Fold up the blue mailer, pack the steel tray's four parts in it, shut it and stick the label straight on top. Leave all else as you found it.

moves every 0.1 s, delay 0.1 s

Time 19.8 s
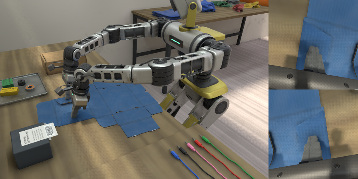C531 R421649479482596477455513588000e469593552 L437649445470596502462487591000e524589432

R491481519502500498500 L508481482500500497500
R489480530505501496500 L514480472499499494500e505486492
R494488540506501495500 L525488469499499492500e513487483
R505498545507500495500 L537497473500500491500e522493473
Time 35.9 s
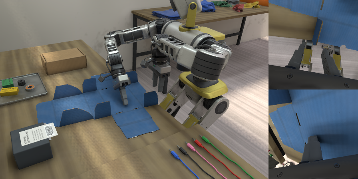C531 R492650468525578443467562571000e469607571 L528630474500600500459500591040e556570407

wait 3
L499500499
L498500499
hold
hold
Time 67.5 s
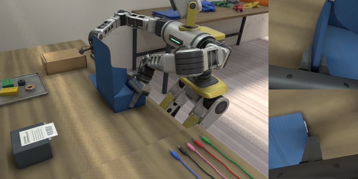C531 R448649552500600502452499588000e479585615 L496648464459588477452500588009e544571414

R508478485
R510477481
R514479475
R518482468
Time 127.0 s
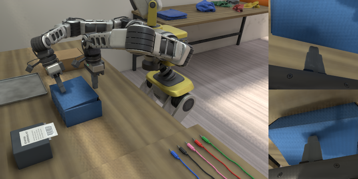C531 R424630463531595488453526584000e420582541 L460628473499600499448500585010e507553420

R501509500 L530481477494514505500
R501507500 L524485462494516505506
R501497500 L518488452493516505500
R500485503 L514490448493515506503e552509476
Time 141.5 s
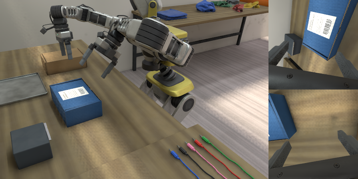C531 R415614521509598485448518583109e423576598 L457605465442574466564567538110e513551417

hold
hold
hold
hold
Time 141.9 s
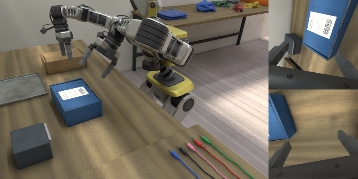C531 R415614521509598485448518583109e423576598 L457605465442574465564567538110e513551417

hold
hold
hold
hold
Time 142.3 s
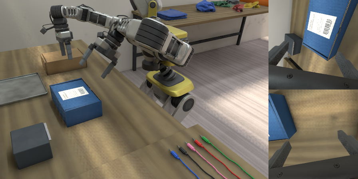C531 R415614521509598485448518583109e423576598 L457605465442574465564567538110e513551417

done
